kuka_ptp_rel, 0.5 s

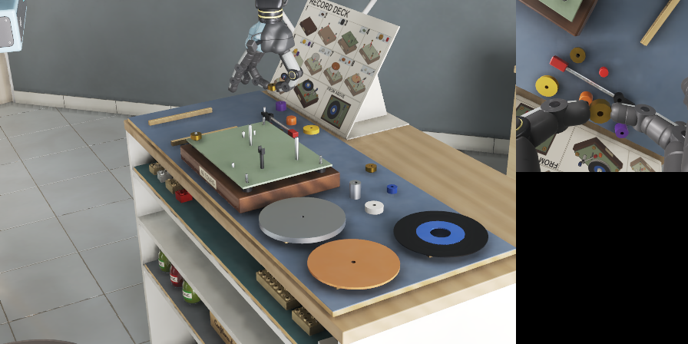R joints 22 83 64 92 -83 63 -66, 733 224 116, 0 2 -100, -69 73 2, 19, tips 0 -24 157, 30 99 175, 0 18 160, -30 103 173. Torso joints 754. Base. Camera 291 -1661 795, 19 89 -42, 97 -22 -4

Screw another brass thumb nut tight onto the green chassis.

PTP_REL {A1 10.68, A2 -2.54, A3 -2.19, A4 10.94, A5 -2.78, A6 -3.28, A7 -2.51}
GRIP(4.4)
SET_index({index_x 0.0, index_y -4.5, index_z 1.5})
SET_torso({t1 -0.9})
